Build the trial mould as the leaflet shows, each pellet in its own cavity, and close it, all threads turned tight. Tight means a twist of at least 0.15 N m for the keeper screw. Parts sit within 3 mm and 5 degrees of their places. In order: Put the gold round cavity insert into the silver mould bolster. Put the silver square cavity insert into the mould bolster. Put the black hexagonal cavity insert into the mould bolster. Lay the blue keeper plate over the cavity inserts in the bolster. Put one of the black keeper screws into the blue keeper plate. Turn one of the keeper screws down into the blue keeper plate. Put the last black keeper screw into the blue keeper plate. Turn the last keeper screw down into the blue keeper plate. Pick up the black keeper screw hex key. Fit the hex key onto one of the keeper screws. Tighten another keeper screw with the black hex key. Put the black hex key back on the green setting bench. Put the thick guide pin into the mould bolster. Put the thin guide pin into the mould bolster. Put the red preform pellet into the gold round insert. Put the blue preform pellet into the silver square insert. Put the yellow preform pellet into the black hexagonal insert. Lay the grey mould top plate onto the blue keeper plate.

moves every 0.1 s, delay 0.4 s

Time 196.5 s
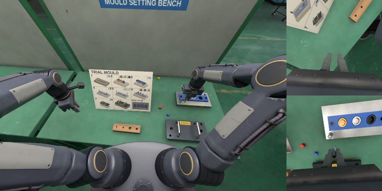C555 R578652351499600499600501491010e581544291 L411631321500600500538500407019e422534253 E500554

R553510527
R547511524
R540511520
R528511514
R516510508
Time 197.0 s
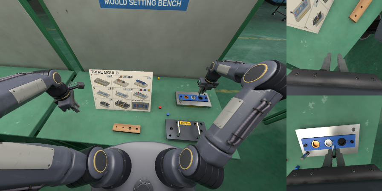C555 R609656367499600500600501492010e591557302 L411631320500600500538500407019e422534253 E500554

R506506503
hold
hold
hold
hold
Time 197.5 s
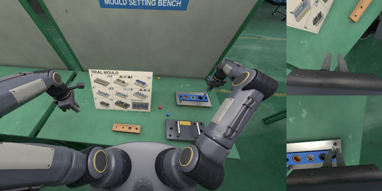C555 R627662376500600500600500492010e597572311 L411631320500600500538500407019e421534252 E500554

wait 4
R499499499
R499501498
R499503498
R499503497
R499503498
R500503499
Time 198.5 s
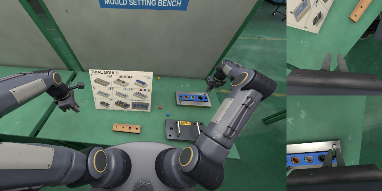C555 R627663377500600500600500492010e598573311 L411631320500600500538500407019e421534253 E500554

R500504499
R500505499
R500505499
R500505499
R499505499
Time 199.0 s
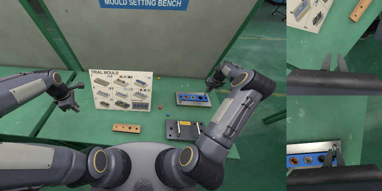C555 R627665376500600500600500492010e598573311 L411631320500600500538500407019e421534253 E500554

R499505499
R499504499
R499504499
R499504499
R500503499
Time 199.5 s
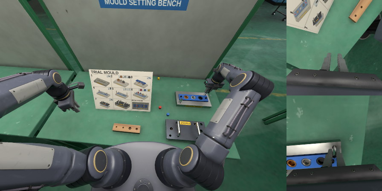C555 R627668376500600500600500492010e598575312 L411631320500600500538500407019e421534253 E500554

R500502499
R499501499
R499502499
hold
R500499499
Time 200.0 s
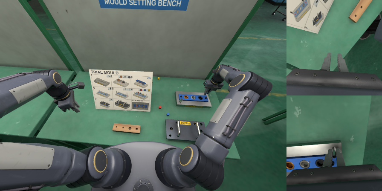C555 R627671376500600500600500492010e598576312 L411631320500600500538500407019e421534253 E500554

hold
hold
hold
hold
hold
R499499499500500500511
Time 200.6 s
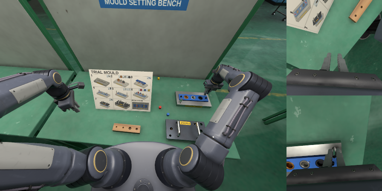C555 R627671376500600500600500492010e598576312 L411631320500600500538500407019e421534253 E500554

hold
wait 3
R500491499
R500479499500499500510
R497474498
R494478497500498500500
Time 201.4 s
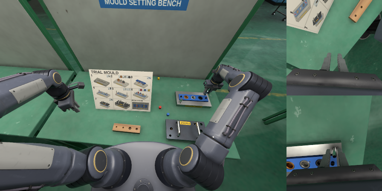C555 R627671376500600500600500492021e598576313 L411631320500600500538500407019e421534253 E500554

R481483494500493500500
R466488491500487500500
R450491486500482500500
R440493483500479500500
R434494482500476500500
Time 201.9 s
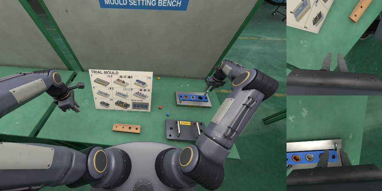C555 R626661375500600500600500495031e597571310 L411631320500600500538500407019e421534253 E500554

R434496482500476500500
R436499482500477500500
R435501482500478501500
R440506483499479501500
R444511484499480500500
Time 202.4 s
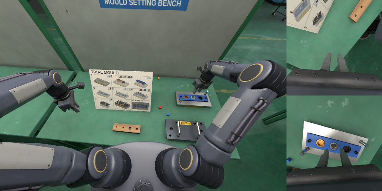C555 R597658368500600500595500531031e589557304 L411631320500600500538500407019e422534253 E500554

R445515484500477500500
R444517482500473500500
R442518479500471500500
R443517478500473500500
R453513482500479501500
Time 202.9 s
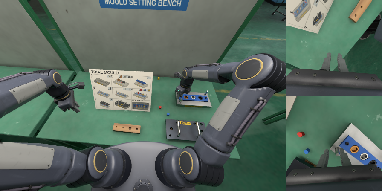C555 R565661360500600500576500565031e581551302 L411631320500600500538500407019e422534253 E500554

R465510486500485501500
R481505492500493500500
R493501496500498500500
hold
hold
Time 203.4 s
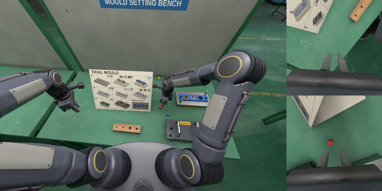C555 R537670351500600500539500592031e570552309 L411631320500600500538500407019e422534253 E500554

hold
hold
R501500500
R502500500
hold
hold
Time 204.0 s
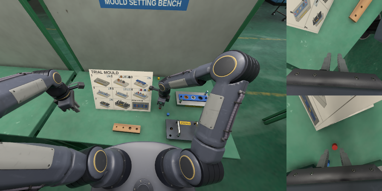C555 R534671349500600500535500594031e568553310 L411631320500600500538500407019e422534253 E500554

hold
R500510499
R500520499
R500522500
R501516500
R500508499
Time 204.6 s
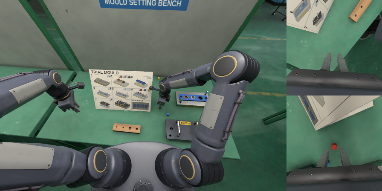C555 R534671350500600500536500593031e568553311 L411631320500600500538500407019e422534253 E500554

hold
hold
R501500499500500501468
hold
hold
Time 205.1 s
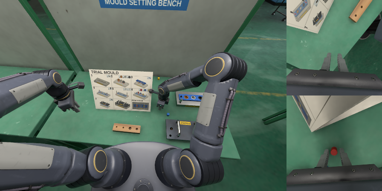C555 R534679350500600500536500593031e566558315 L411631320500600500538500407019e422534253 E500554

hold
hold
hold
hold
hold
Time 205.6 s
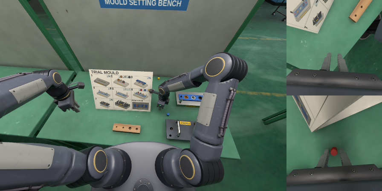C555 R534680350499600500536501593029e566558316 L411631320500600500538500407019e422534253 E500554

R502490500
R506481501500501500500
R517473505500503500500
R529470510500505500500
R540467516500506500500
R548467519500506499500
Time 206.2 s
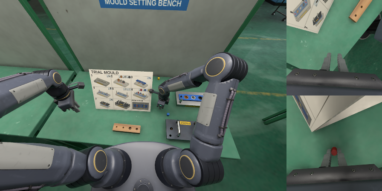C555 R534678350500600500535501594017e567557315 L411631320500600500538500407019e422534253 E500554

R553471521500506499500
R554478521501507500500
R553489519501506500500
R553500517500505499500
R549511514500505499500
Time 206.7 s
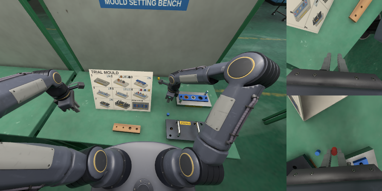C555 R551663356500600500543500590017e577551305 L411631320500600500538500407019e422534253 E500554

R543518511500505500500
R529520506501504500500
R517518503501503500500
R506510500
hold
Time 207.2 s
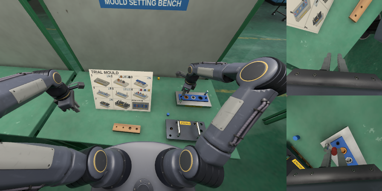C555 R578659366500600500552500585017e586555303 L411631320500600500538500407019e422534253 E500554

hold
hold
hold
hold
R499499499
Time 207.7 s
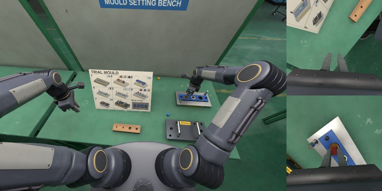C555 R587666368500600500556500583017e590559306 L411631320500600500538500407019e422534253 E500554

hold
R499499499
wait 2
R500500500
R500502500
R500503500499501499500
R500503500
R500504500
R500505499
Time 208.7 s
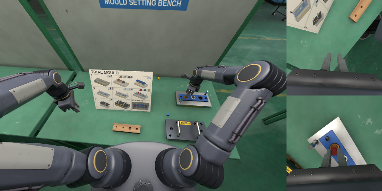C555 R586666368500600500556500583017e590559306 L411631320500600500538500407019e422534253 E500554

R500505499
R500505499
R500505499
R500504499
R500504499
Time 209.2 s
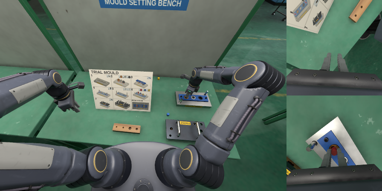C555 R586669368501600499557500582017e589561308 L411631320500600500538500407019e422534253 E500554

R500503499
R500502499
R500501499
R500501499
R499502499
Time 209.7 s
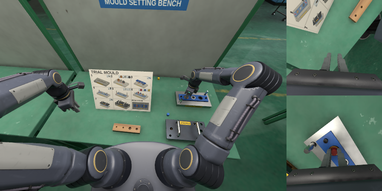C555 R586671368501600500557500582017e589562309 L411631320500600500538500407019e422534253 E500554

hold
R500499499
hold
hold
hold
hold
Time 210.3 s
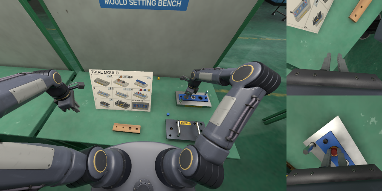C555 R586672369501600500557500582017e589563309 L411631321500600500538500407019e422534253 E500554

hold
R500500499500500500511
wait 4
R499499499
R499498499500500500504
R499488498500501500500
R497476497501503500500
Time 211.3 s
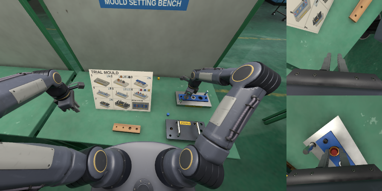C555 R586672368501600499557500582027e590563309 L411631320500600500538500407019e422534253 E500554

R488469488501507500500
R477470478500512501500
R465479468500515501500
R458490463500516500500
R457503462500516500500
